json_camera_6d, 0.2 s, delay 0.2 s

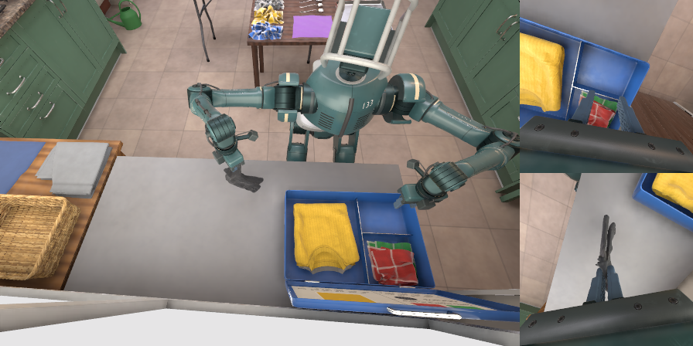R -92 -23 796, 4 45 89, 56 73 -40, 6. L 482 105 775, 3 46 89, 100 -4 -2, 41. Base. Camera 1725, -5 -46 -89
{"right": {"position": [-0.092, -0.023, 0.796], "rotation": [0.827, -0.516, 0.223, 0.560, 0.726, -0.398], "gripper": 0.006}, "left": {"position": [0.482, 0.105, 0.775], "rotation": [-0.031, -0.888, 0.459, 0.999, -0.043, -0.016], "gripper": 0.041}, "base": [0.000, 0.000, 0.000]}

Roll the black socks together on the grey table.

{"right": {"position": [-0.093, -0.023, 0.796], "rotation": [0.821, -0.523, 0.228, 0.569, 0.721, -0.394], "gripper": 0.006}, "left": {"position": [0.482, 0.105, 0.775], "rotation": [-0.031, -0.888, 0.459, 0.999, -0.043, -0.017], "gripper": 0.041}, "base": [0.000, 0.000, 0.000]}
